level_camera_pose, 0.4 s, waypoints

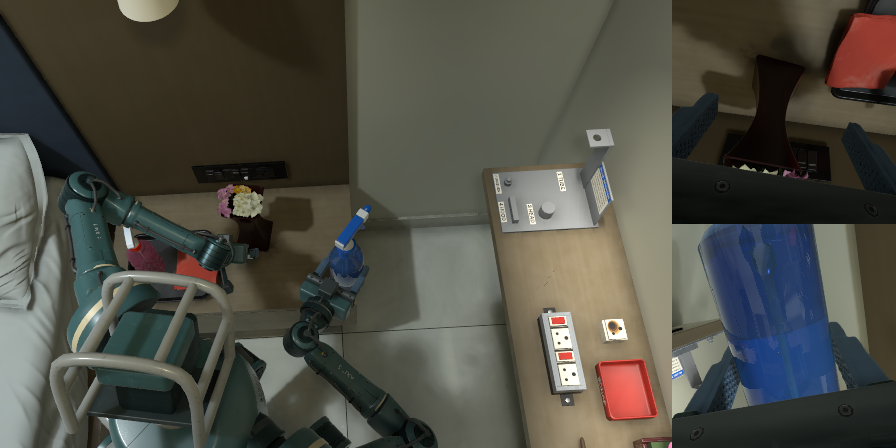R -16 1331 552, 46 21 86, -88 0 47, 71. L -314 1541 678, 3 90 43, -100 0 6, 110. Base. Camera 2110, -3 90 44, 100 3 0
R496833388546521586412500547071 L421885419503590543400500506110 B500500500

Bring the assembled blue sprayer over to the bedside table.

R507817389558521579419500559068 L423908423505575566400499509110
